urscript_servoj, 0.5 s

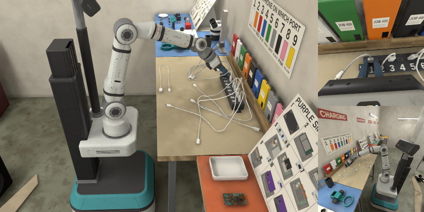R joints -14 8 105 -25 25 33, 654 107 52, 71 -1 -70, 0 -100 1, 15. Torso joints 208. Base. Camera 280 -1175 772, 1 81 -59, 100 -2 -1
servoj([-0.2446, 0.1398, 1.8332, -0.4433, 0.4307, 0.5780])
rq_move(221)
set_torso([0.208])
set_base([0.000, 0.000, 0.0000])

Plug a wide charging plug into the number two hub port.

servoj([-0.2503, 0.1170, 1.8382, -0.4286, 0.4569, 0.5631])
rq_move(186)
set_base([0.000, 0.000, 0.0001])
